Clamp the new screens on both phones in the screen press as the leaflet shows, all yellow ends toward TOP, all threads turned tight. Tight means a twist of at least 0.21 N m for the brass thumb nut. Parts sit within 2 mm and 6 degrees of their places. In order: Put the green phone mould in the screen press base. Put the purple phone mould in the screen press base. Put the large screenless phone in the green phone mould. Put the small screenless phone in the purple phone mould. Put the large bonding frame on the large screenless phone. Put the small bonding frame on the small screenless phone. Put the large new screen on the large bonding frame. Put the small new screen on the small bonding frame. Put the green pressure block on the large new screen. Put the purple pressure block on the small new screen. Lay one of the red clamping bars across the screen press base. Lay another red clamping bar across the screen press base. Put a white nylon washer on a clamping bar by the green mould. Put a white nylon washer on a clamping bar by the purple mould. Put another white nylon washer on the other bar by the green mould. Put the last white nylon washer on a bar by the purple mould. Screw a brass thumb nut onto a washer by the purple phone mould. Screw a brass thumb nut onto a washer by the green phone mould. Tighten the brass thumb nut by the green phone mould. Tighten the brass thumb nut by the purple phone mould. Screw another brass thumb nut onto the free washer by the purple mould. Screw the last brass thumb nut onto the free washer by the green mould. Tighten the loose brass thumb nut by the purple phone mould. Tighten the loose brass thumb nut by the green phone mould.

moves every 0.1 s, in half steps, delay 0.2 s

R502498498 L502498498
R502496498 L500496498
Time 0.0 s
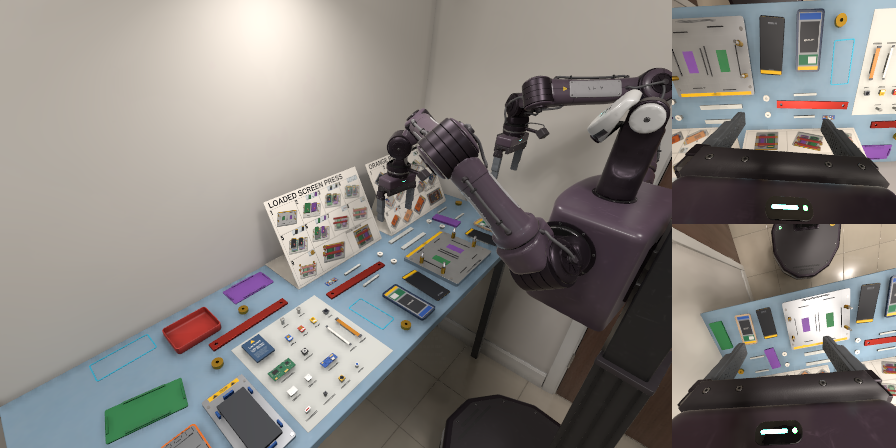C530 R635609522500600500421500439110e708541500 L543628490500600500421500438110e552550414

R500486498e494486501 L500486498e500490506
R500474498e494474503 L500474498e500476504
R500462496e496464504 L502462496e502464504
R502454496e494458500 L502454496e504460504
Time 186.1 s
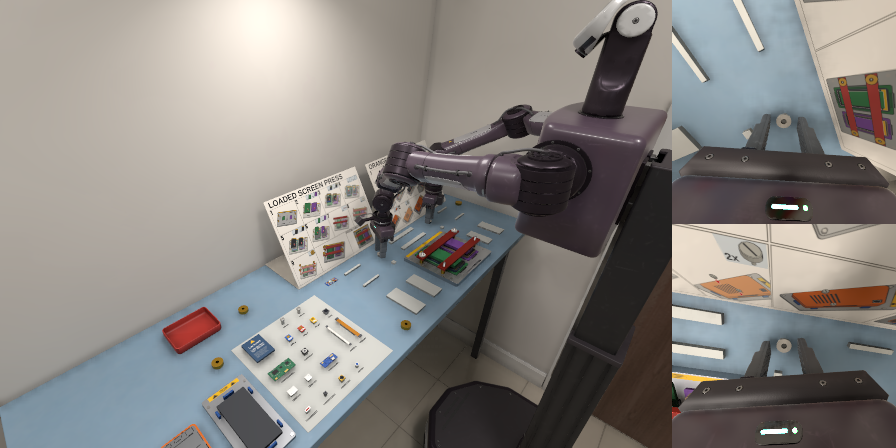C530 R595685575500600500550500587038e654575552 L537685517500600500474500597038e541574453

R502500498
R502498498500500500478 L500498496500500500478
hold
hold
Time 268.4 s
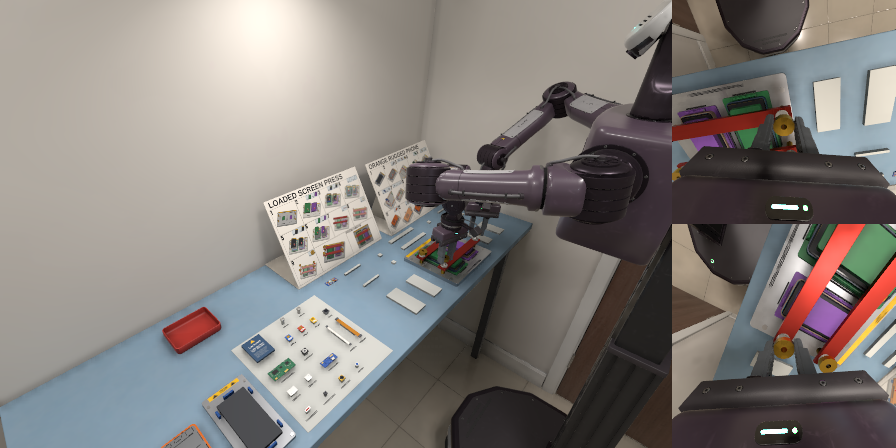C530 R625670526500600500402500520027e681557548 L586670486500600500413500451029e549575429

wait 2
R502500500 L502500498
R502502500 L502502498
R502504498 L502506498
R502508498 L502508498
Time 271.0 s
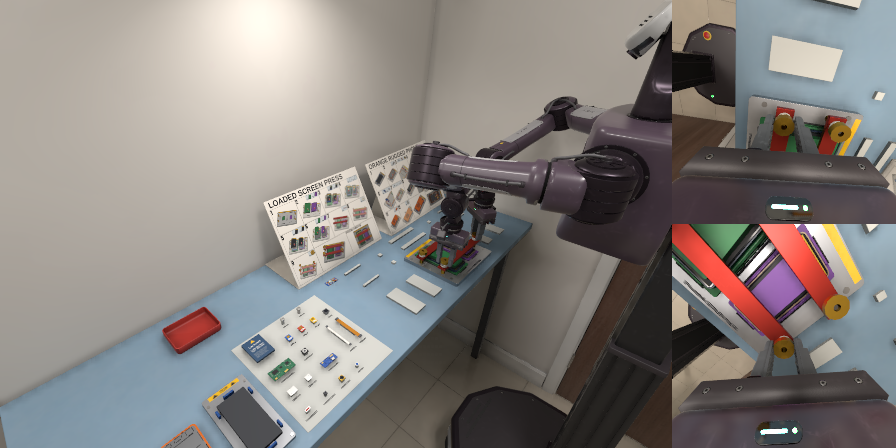C530 R626673526500600500504500600027e687569549 L586673487500600500438500578029e551565434

R500500498500606500500e496506500 L500500498502608500500e512468521
R500500498500606500500 L500500498502606500500
R500500498500608500500 L502500498500606500500
R500500498500608500500 L502500498500606502500
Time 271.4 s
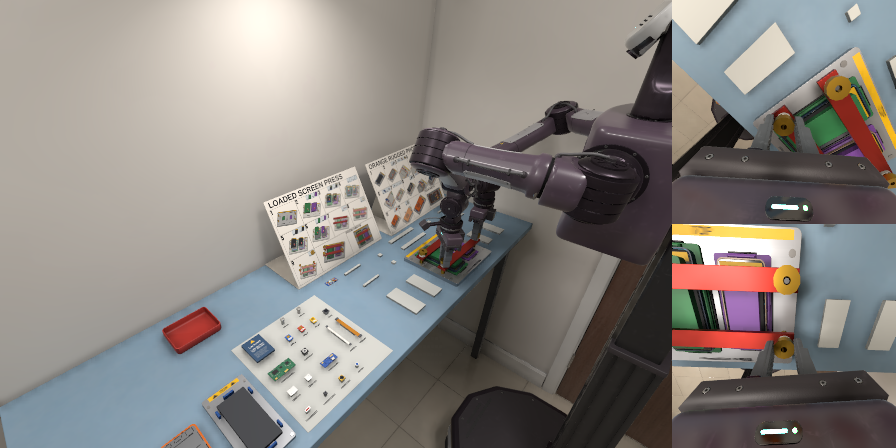C530 R626673526500600500569500572027e687571549 L586673487500600500506500600029e553560436

R500500498500608500500e500514498 L502500496502608500500e513482513
R500500498500606500500 L502500496500606500500e509490509
R500500498500606500500 L502500496500606500500e504498504
R500500498500608500500 L502500496500608500500e498508500
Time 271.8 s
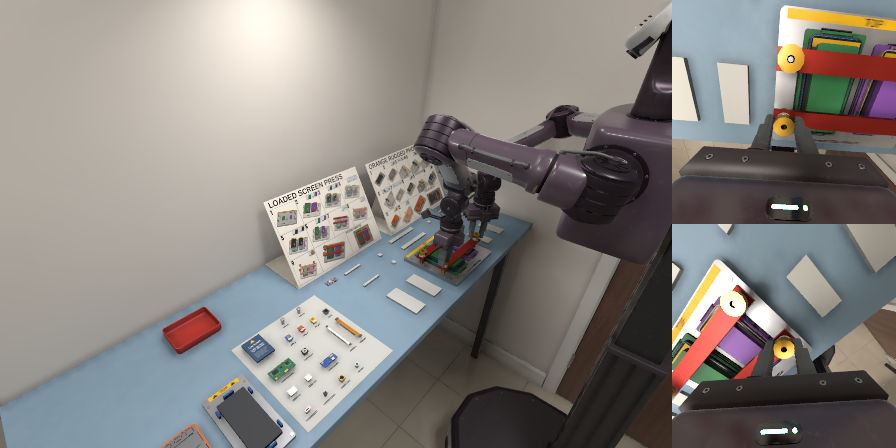C530 R626673526500600500599500488027e689575548 L586673487500600500583500556029e556554440

R500500498500608500500 L502500496500608500500e500506502
R500500498500606500500 L502500494500606500500e504502504
R500500498500606500500 L502500494500606500500e502506502
R500500498500608500500 L502500494500608500500e502504502
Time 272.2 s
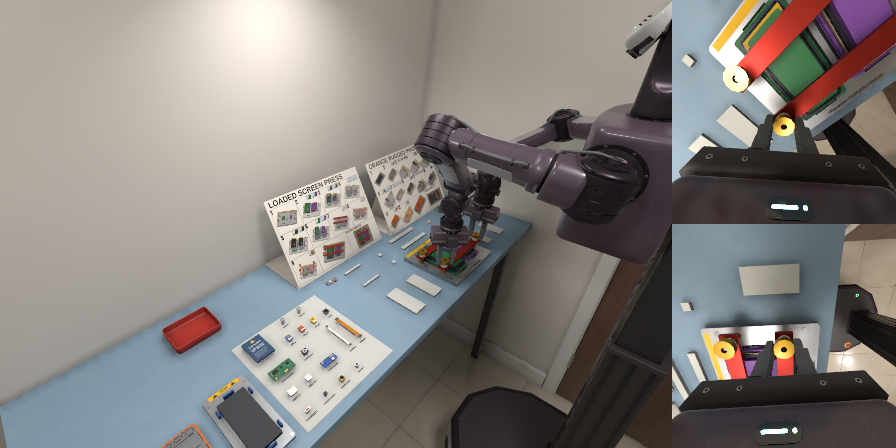C530 R625673526500600500559500419027e691578548 L587673487500600500597500477029e556554440

R500500498500608500500e498506498 L500500494500606500500e500502502
R500500498500606500500e492494501 L500500494500606500500e498504502
R500500498500606500500e492492501 L500500494500606500500e500504500
R500500498500604500500 L500500494500604500500e502504502
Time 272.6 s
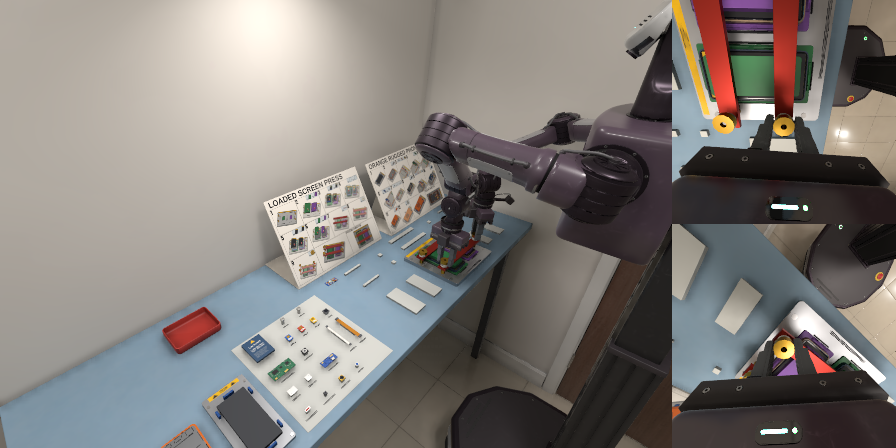C530 R625673526500600500480500402027e691579547 L587674487500600500549500413029e556554440

R500500498500590500500 L500500494500590500500
R500500498500568500511 L500500494500568500510
R500500498500538500500 L500500496500538500509
hold
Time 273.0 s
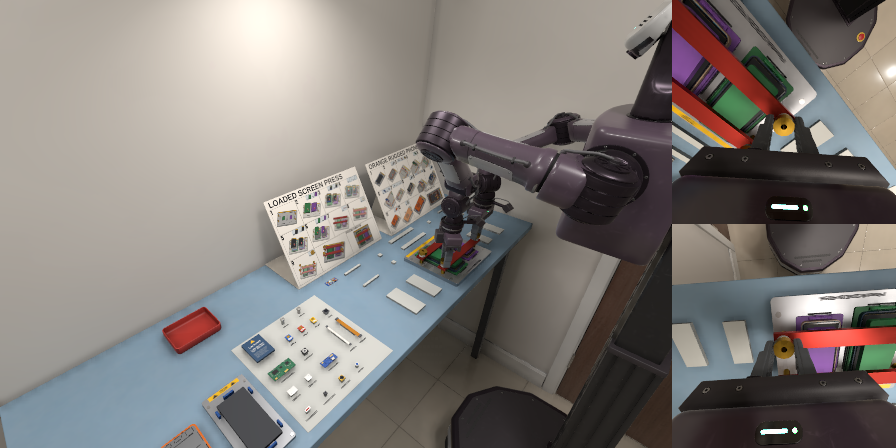C530 R625674526500600500423500436027e692581547 L587674487500600500484500401029e558552441

hold
R500498496500494500500 L498498498502494500500
R500498496500472500500 L498498498502472500500
R500498496500444500500 L500498498500444500500
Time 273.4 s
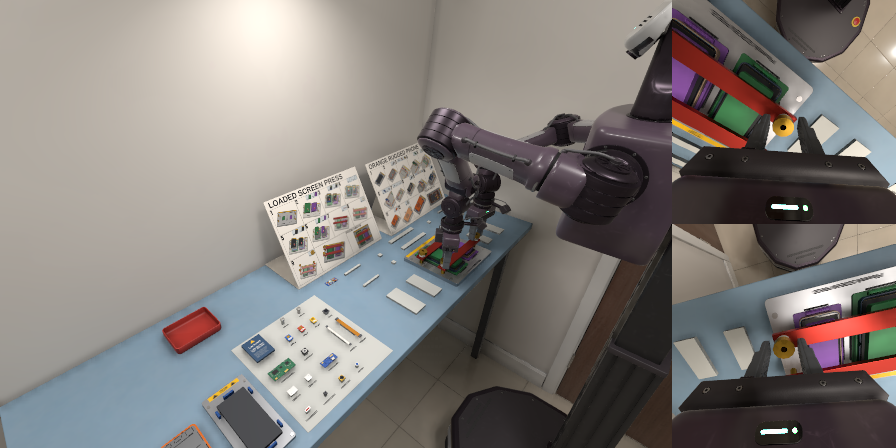C530 R625674526500600500421500439038e692581547 L587674487500600500480500402038e558552441

R500498496500418500500e490484503 L502498498500418500500
R500498498500400500500 L500500498500400500500
R500498498500394500500 L498500496500394500500
R500498498500392500500 L498500496500392500500
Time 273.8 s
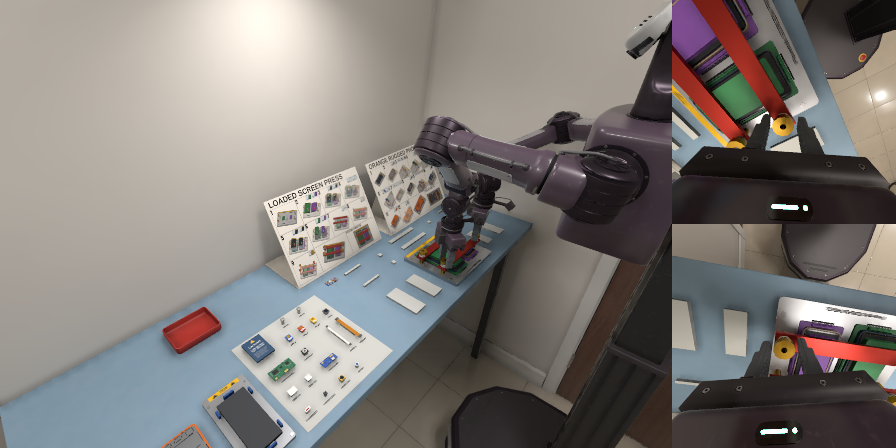C530 R625674526500600500468500405038e691578548 L587674487500600500537500407038e555557438

R500498496500392500500e490482503 L500498498500392500500
R500498496500392500500 L500498498500392500500
R500498498500392500500 L500500498500392500500
R500500498500392500500 L500500498500394500500
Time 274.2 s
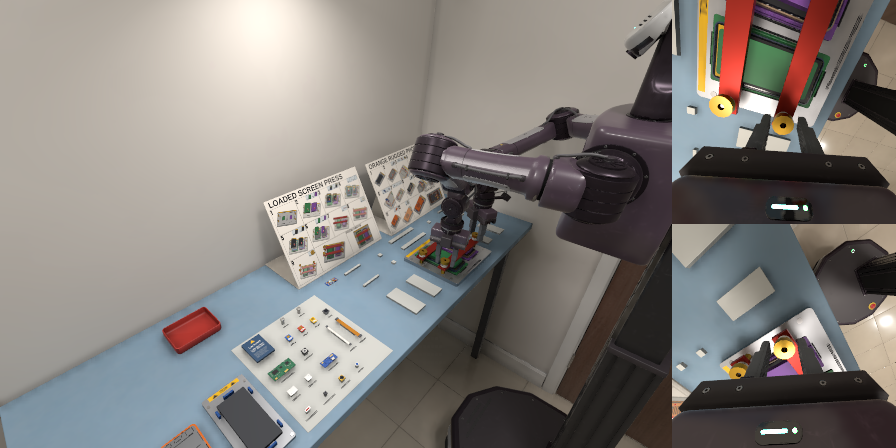C530 R625674526500600500548499412038e689575548 L587674487500600500594500465038e551565434

R500500498500392500500e486484501 L500498498500394500500
R502498498500392500500 L502498496500392500500
R500498498500392502500 L500500496500392500500
R500498496500392500500e484482501 L500500498500392500500
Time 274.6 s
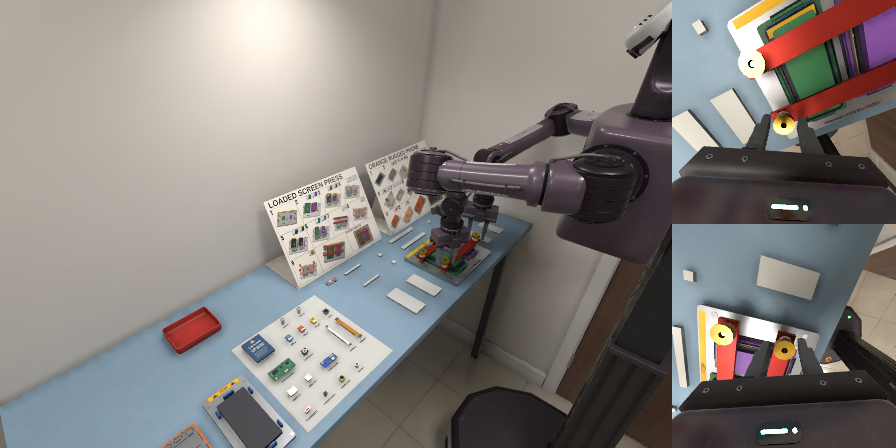C530 R625674526501600500597499477038e687572548 L587673487501600500589499546038e550572431

R500498496500392500500 L500500498500392500500e500524494
R500498498500392500500 L500500498500392500500
R500498498500394502500 L500498498500392500500e502508500
R502498498500394502500 L500498498500392500500e502502502
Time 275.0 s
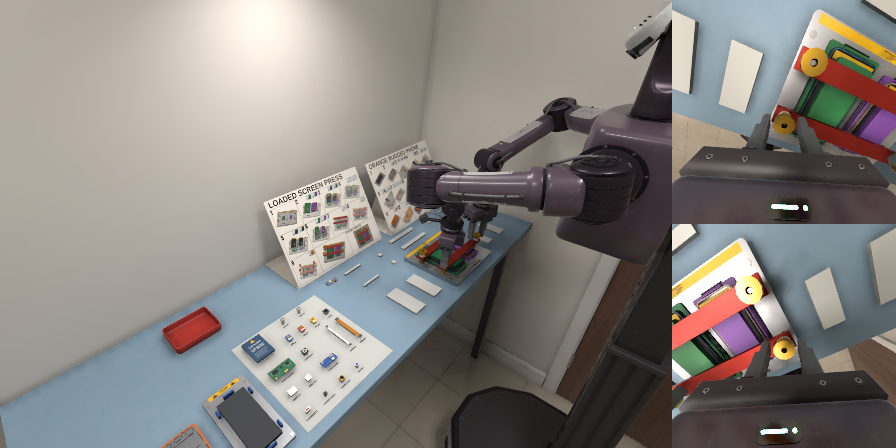C530 R625674526501600500582499557038e685568549 L587674487501600500526500597038e550578429

R502498498500392500500e482476499 L500498498500392500500e501492506
R500498498500392500500 L500500496500392500500
R500498498500392500500 L500498498500392500500e502498504
R500498496500392500500e494498500 L500500496500392500500e502498504
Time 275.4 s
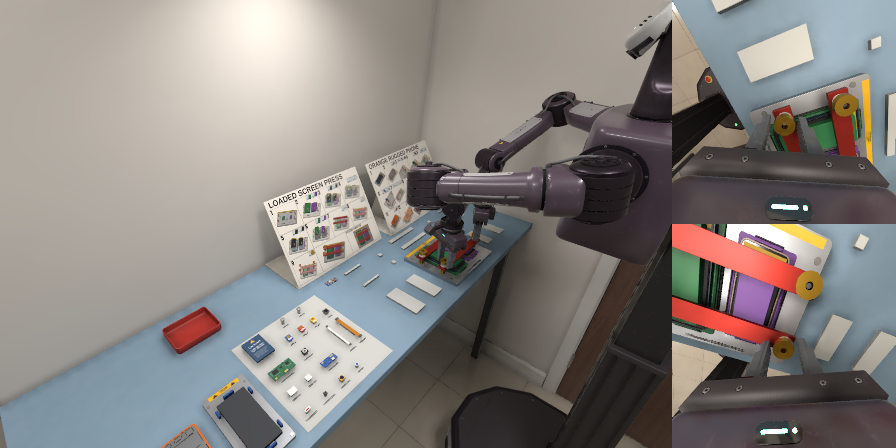C530 R625674526500600500514500599038e683563548 L587674487500600501446499584038e550578429

R500498498500392500500 L502498498500394500500e502496504
R502500498500392500500e500506500 L502498498500392498500e502502502
R502498498500392500500 L500498498500392500500e500500500
R502500498500396500500e500506500 L498500498500396500500e502502502
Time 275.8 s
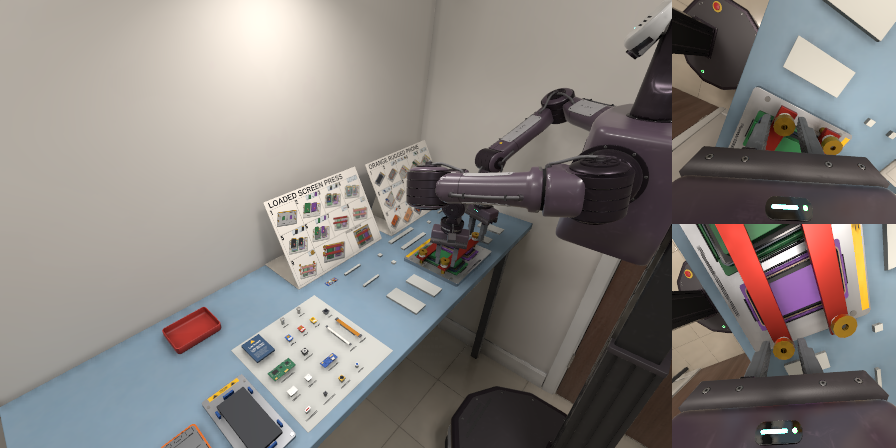C530 R625674526500600500436500577038e682562548 L587674487500600500401500517038e550577429

R500498498500410500500 L500498498500412500500
R502500498500432500480 L500498496500430500480
R500498498500462500500 L500500496500462500500
L500500498500488498500
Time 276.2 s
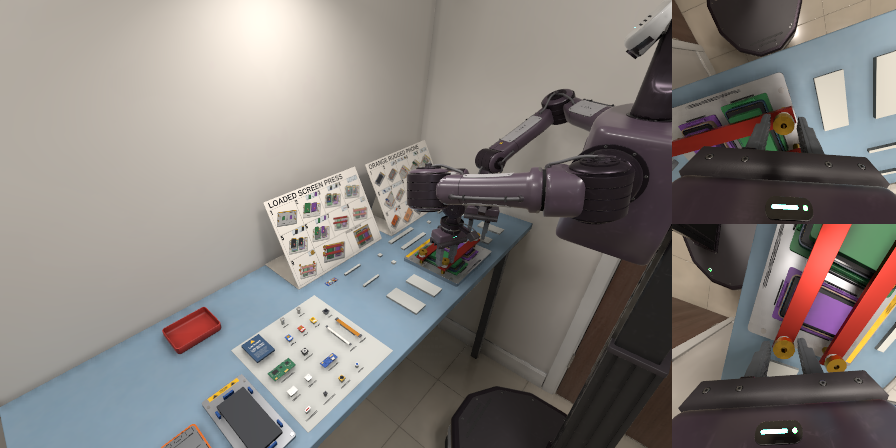C530 R626674526500600500402500520038e682562548 L587674487500600500413500451038e550579428

hold
hold
hold
hold
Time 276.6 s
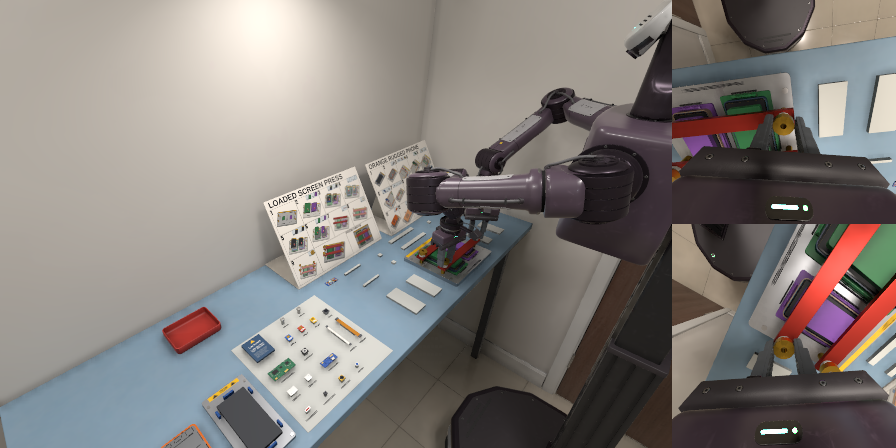C530 R626674526500600500401500514027e682561548 L587674487501600500416501446029e550580428

R500498498
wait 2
R500498498500528500500 L500498496500528502500
R500498498500558500500 L500498496500560502500e501482510
R500498498502582500500 L500498496500584502500
R500498498502600500500 L500498496500600502500
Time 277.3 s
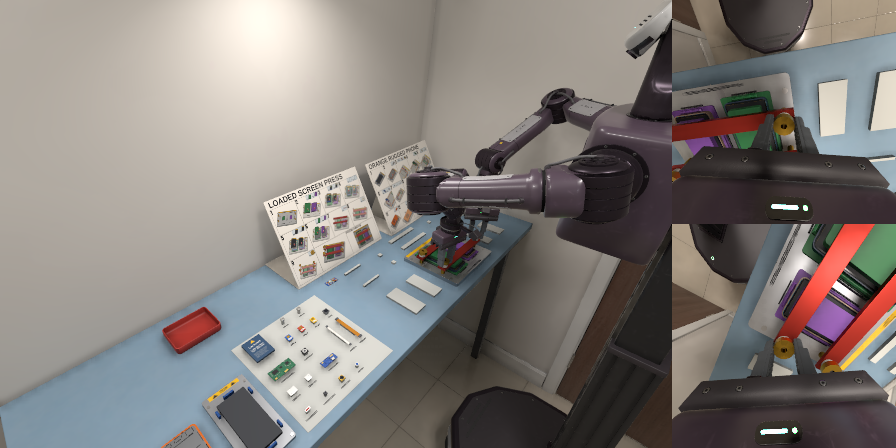C530 R626674526501600500404501529027e683563548 L587674487500600500409500459029e550578429

R500498498502608500500 L500498496500606500500e503472514
R500498498502608500500 L500498496500608500500
R498498498502608500500 L500498496502610502500
R498498498502608500500 L500498496502608500500e507470517
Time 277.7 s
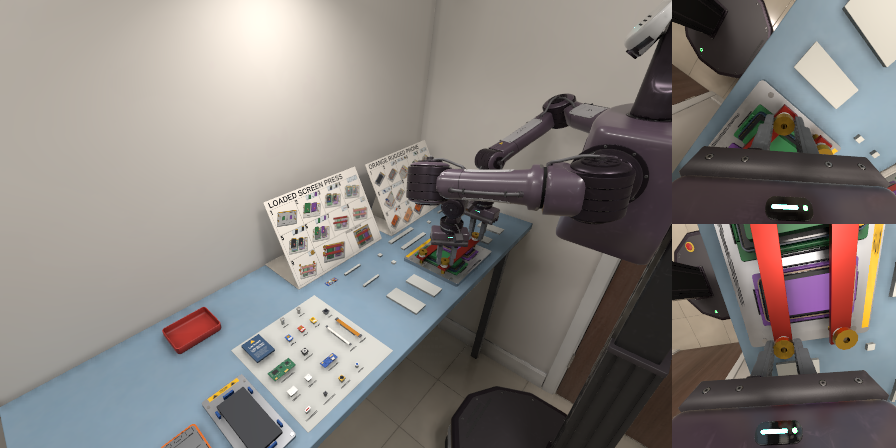C530 R626674526501600500451500587027e685568549 L587674487500600500406500534029e550572431

R498498498502608500500 L500498496500608500500
R498498498502610500500 L500498496500610502500
R498498498502610500500e500516498 L500498496500608500500e508466519
R500498500502608500500 L500498496500608500500
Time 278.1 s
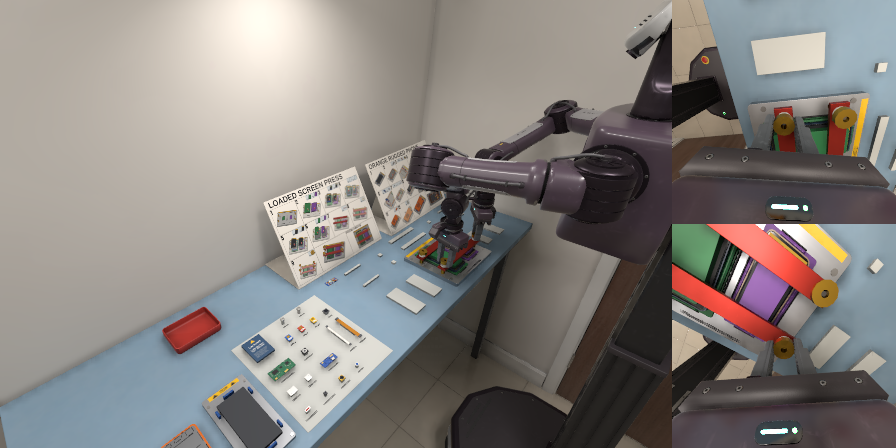C530 R626674526500600500532500595027e688572548 L587674487500600500462500593029e551566434

R500498500502608500500 L500498496502610500500
R500498500502608500500 L500498496500608500500e516466519
R500498500502608500500e498510498 L500498496500608502500
R500498500500610498500 L500498496502610500500
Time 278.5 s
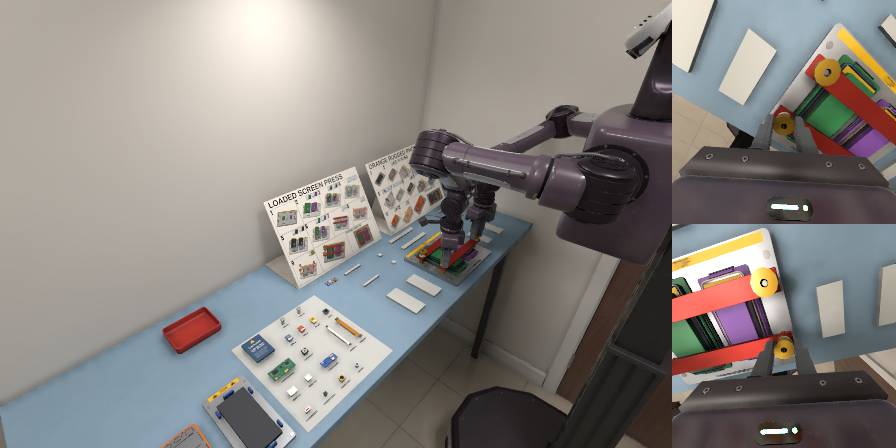C530 R626674526500600500592500540027e690576548 L587674487500600500544500590029e554558438

R500498500500610498500 L500498496500608500500e505492506
R500498500502608498500 L500498496500608500500e500506500
R500498500502608498500 L500498496500608500500e500502500
R500498500500608498500e498508498 L500498496500608500500e502500502
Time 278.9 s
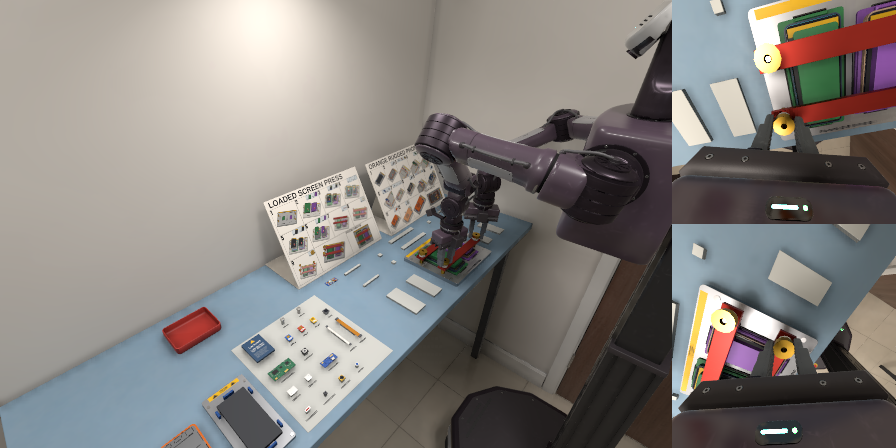C530 R625674526500600499591500458027e691579548 L587674487500600500596500528029e556555440

R500498500500610500500e494496500 L500498496500610500500e498504500
R500498498500608498500 L500498496500608500500e502498502
R500498498500608498500 L500498496500608500500e502500502
R500498498500608500500e494496501 L500498496502608500500e496506498
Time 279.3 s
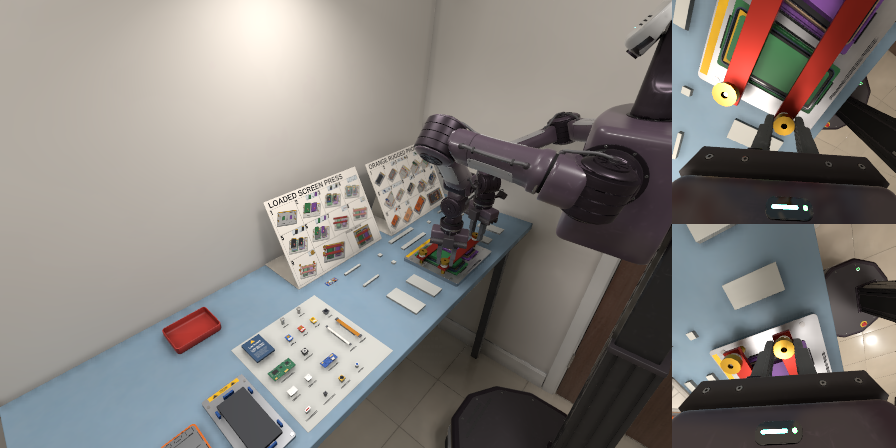C530 R625674526500600500530500405027e691580547 L587674487500600500585500447029e556554440

R500498498500608500500 L500498496502608500500e500502500
R500498498500606500500 L500498496500606500500e504498504
R500498498500592500500 L500498496500592502500
R500498498500568500511 L500498496500570502510
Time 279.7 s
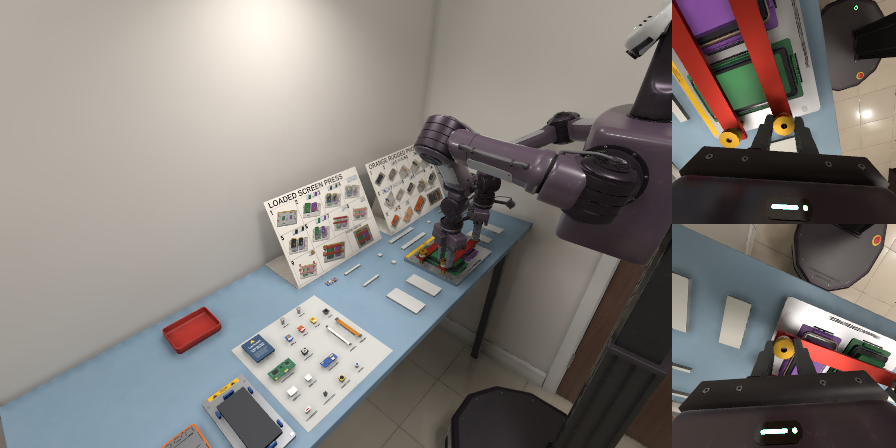C530 R625674526500600500450500414027e692581547 L587674487501600500518500402029e556554440

R500498498500538500500 L500498496500538500509
hold
hold
L500498496500500500500
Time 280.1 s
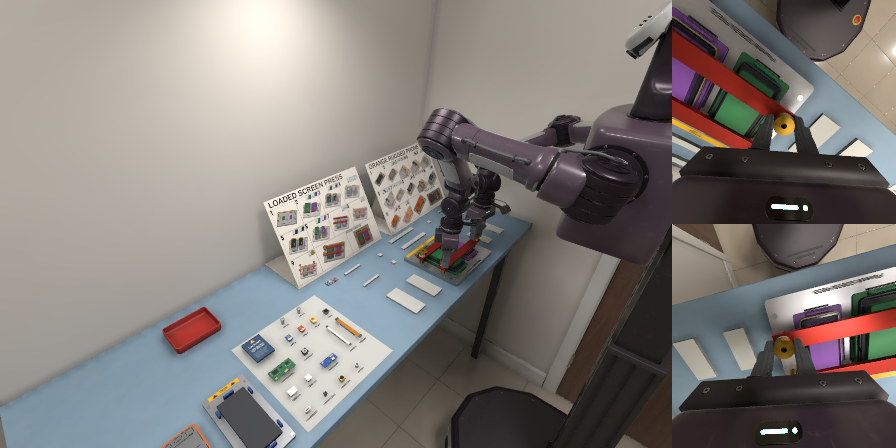C530 R625674526500600500418500443038e692582547 L587674487500600500476500403029e558552441

hold
R502500496500496500500 L500498498500496500500
R500500498500472500500e492492501 L500500498500472500500
R500498498500444500500 L500500498500444500500
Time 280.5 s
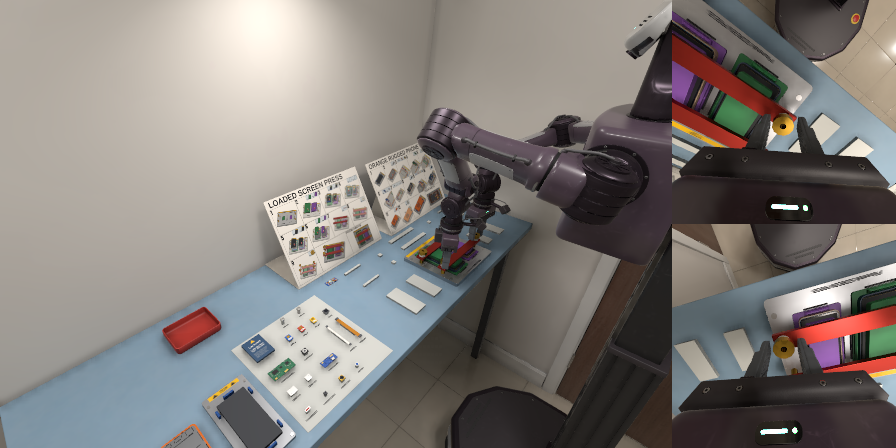C530 R625674526500600500419500442038e692582547 L587674487500600500476500403038e558552441

R498496498502418500500 L500498498500418500500
R500498496502400500500 L498498498500400500500
R500498496500394500500e488484503 L500500496500394500500
R500498496500394500500 L500500496500392500500
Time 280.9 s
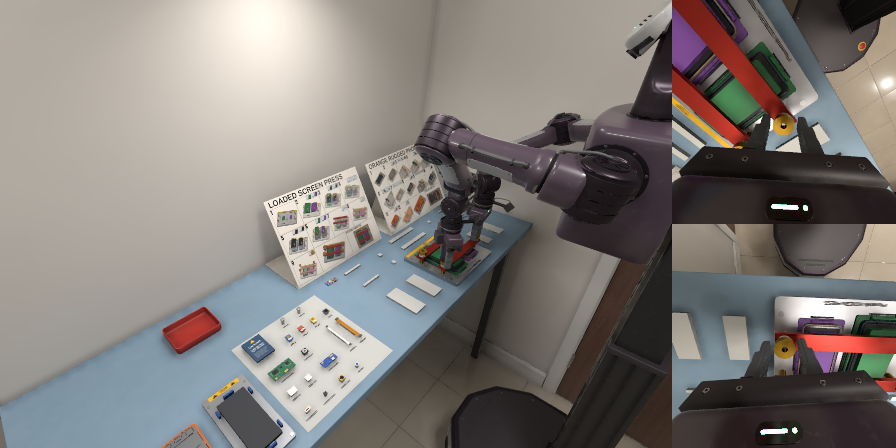C530 R625674526500600500456500410038e691580547 L587674487500600500525499403038e555557438

R500498498500392500500 L500498498500392500500
R502500498500392500500e488486501 L500498498500392500500
R500498498500392500500 L500500498500394502500
R500498496500392500500 L500500498500392502500
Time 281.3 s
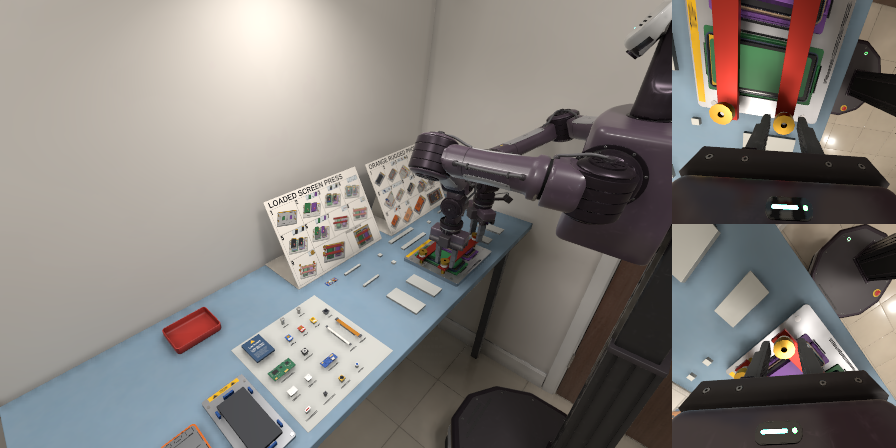C530 R625674526500600500536500407038e690576548 L587674487501600500588499453038e551565434

R502498498500392500500e486484501 L500498496500392500500
R502498498500392500500 L500498496500392500500
R498498496500392500500 L500500498500392500500
R500498496502392500500e482480501 L500500498500392500500
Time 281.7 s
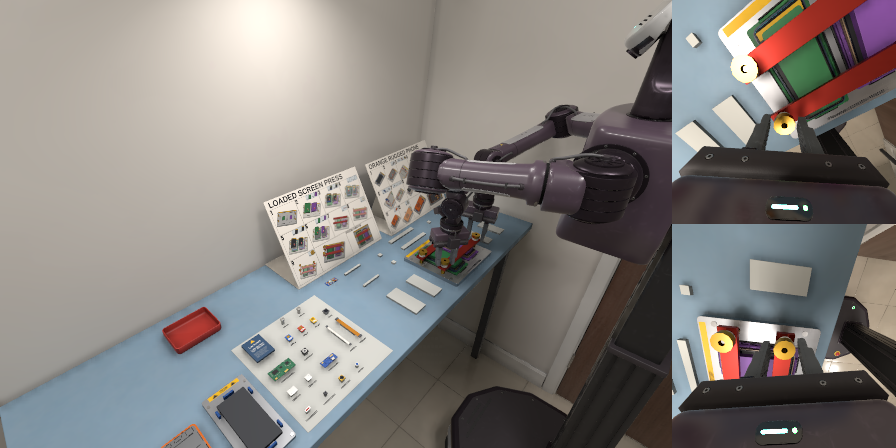C530 R626674526501600499593499464038e688573548 L587674487500600500594500534038e550572431

R502498498500392500500 L502498498500392500500
R500498498500392500500 L502498498500392500500e500520494
R500498498500392502500 L500500496500394500500e500502500
R500498498500392500500 L500500496500394500500e502502502
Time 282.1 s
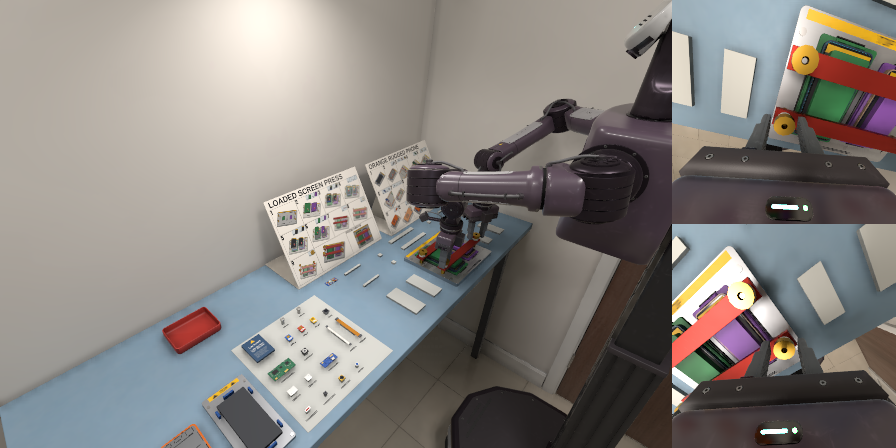C530 R626674526501600500589499545038e685568549 L587674487501600500538500593038e550578429

R500498498500394500500 L502498498500392500500e502498504
R500498498500394500500 L500498498500392500500e502502502
R502498498500392500500 L500498498500392500500e502498504
R500498498500392500500e494494500 L500500498500392500500e502502502
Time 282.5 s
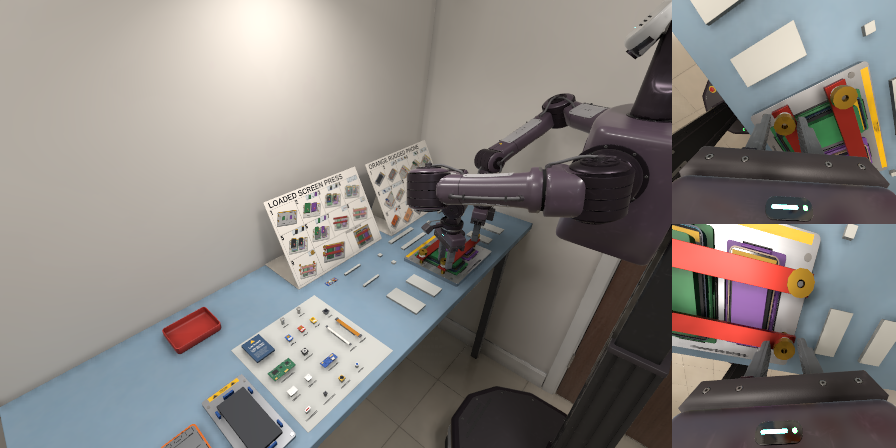C530 R625674526500600500527500596038e683564548 L587674487500600500458500591038e550578429

R500498496500392500500 L502498498500392500500e502498504
R502500498500392500500e496500500 L500498496500392500500e502502502
R500498498500392500500e498502500 L500498498500392500500e502496504
R502498498500394500500 L500500498500394500500e502502502
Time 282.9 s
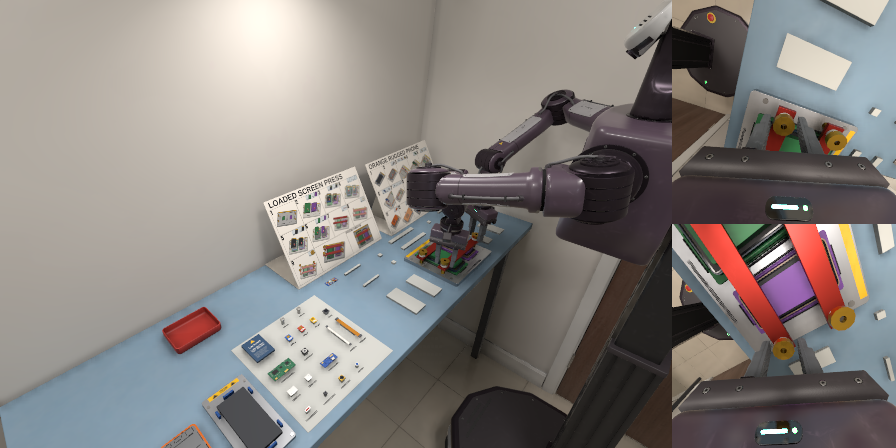C530 R625674526500600501447500585038e682562548 L587674487500600500405500530038e550578429

R502498498500410500500 L500498498500410500500
R500498498500432500480 L500498496500432498480
R500498498500462500500 L500498496500462500500
L500500498500488500500
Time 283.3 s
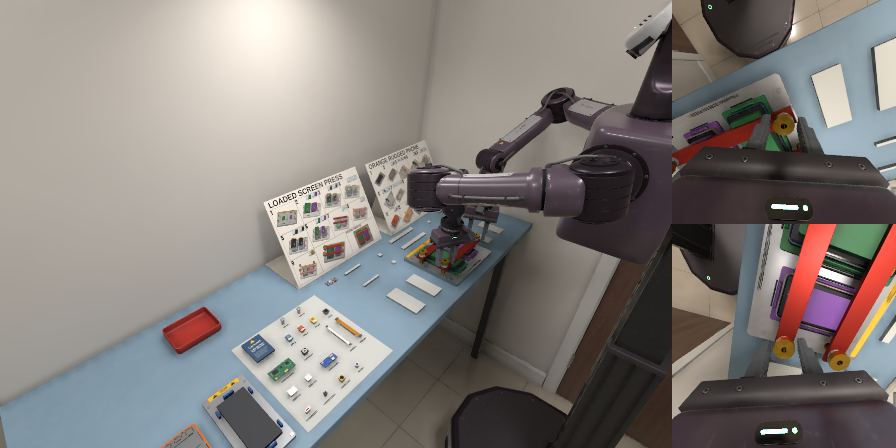C530 R626674526500600500404500527038e681560548 L587674487500600500409500458038e550580428

L502500498
hold
hold
hold
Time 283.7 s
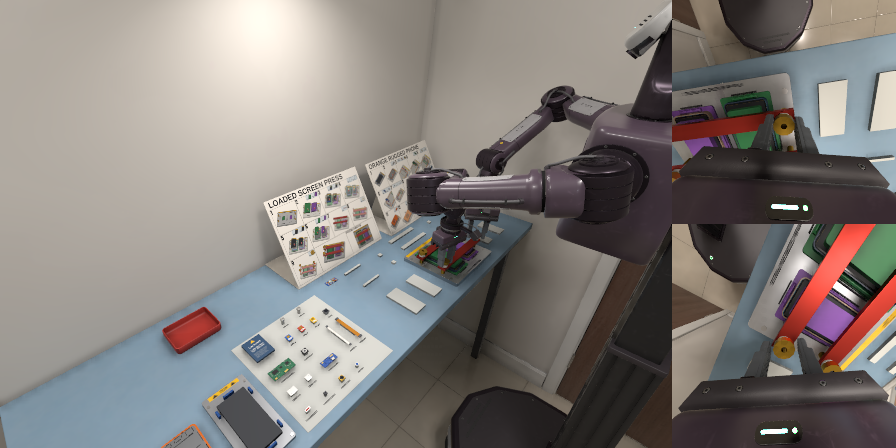C530 R626674526500600500401500517028e681560548 L587674487500600500414500448029e550580428

hold
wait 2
R500500498500528498500 L500500498500528500500
R500500498500558500500 L500500498500558500500e499480508
R500500498500582500500 L500500498500582500500
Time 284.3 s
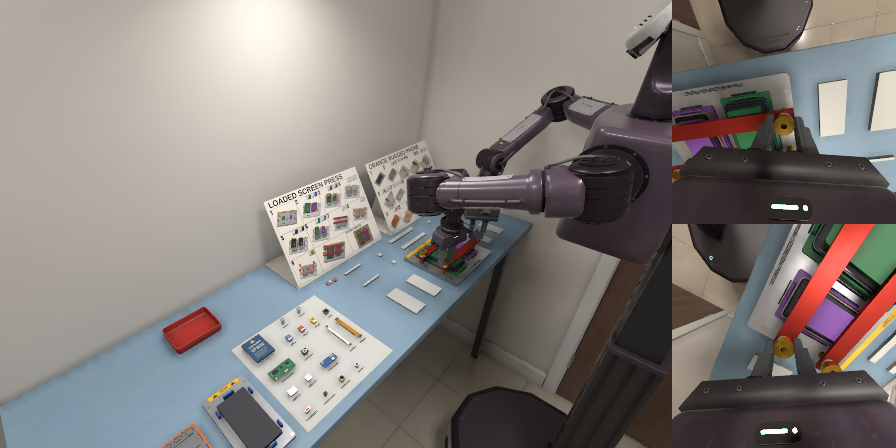C530 R626674526500600500403500526027e681560548 L587674487500600500410500456029e550580428

R500500498500600500500 L500500498500600500500
R500500498500606500500 L500500498502606500500
R498500498500606500500 L500500498502608500500e503468514
R498500498500608500500 L500500498500608500500
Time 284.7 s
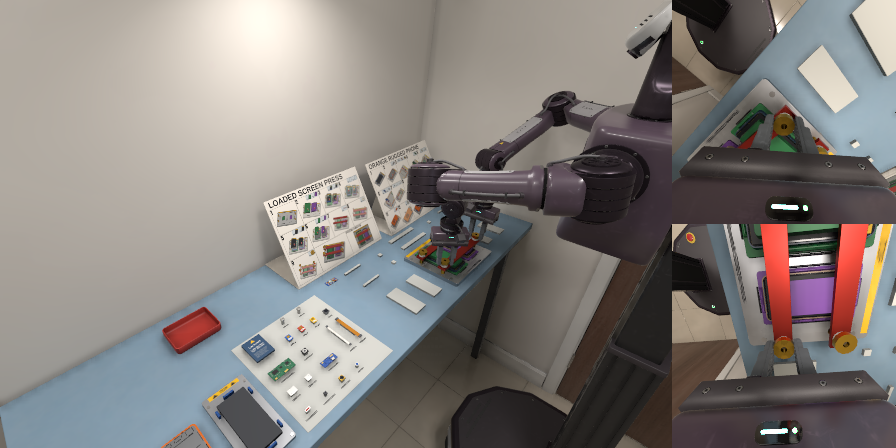C530 R626674526500600500444500583027e684565549 L587674487500600500403500526029e550575430

R498500498500610500500e504514500 L500500498500608502500
R498500498500608500500 L500500496502608500500
R498500498500608500500 L502500496500608500500
R498500498500608500500 L502500496500608502500e510468521
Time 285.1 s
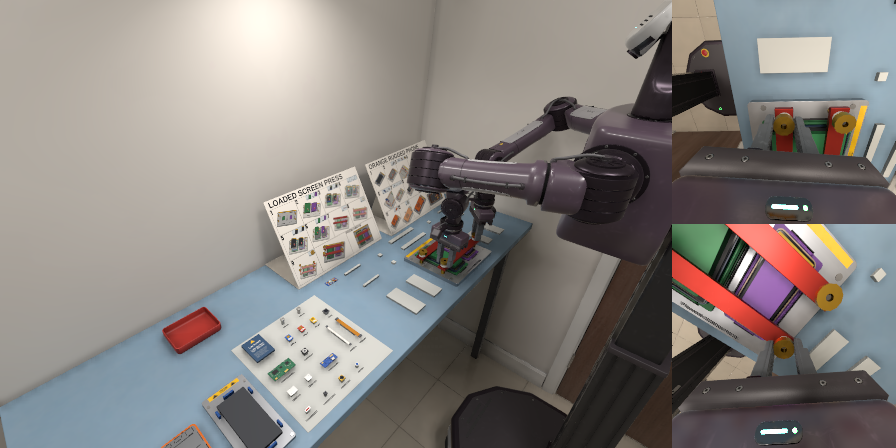C530 R626674526500600500523500597027e686569549 L587674487501600500454500589029e551568433

R498500500500608500500 L502500496502608500500
R498500500500608500500e502516498 L502500496500608500500
R500500500502608500500 L502500496500608500500
R500500500502608500500 L502500496500608500500
